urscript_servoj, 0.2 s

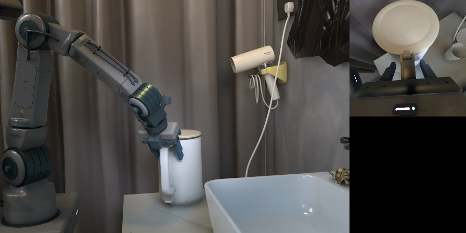R joints 38 6 18 124 46 53 70, 475 -11 965, 30 54 -79, 87 -49 0, 66. Torso joints 411. Camera 368 -1119 1203, 12 99 -11, 99 -12 -3
servoj([0.6546, 0.1106, 0.3140, 2.1556, 0.8055, 0.9328, 1.2236])
rq_move(102)
set_torso([0.411])

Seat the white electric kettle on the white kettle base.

servoj([0.6555, 0.1110, 0.3133, 2.1548, 0.8049, 0.9337, 1.2231])
rq_move(195)
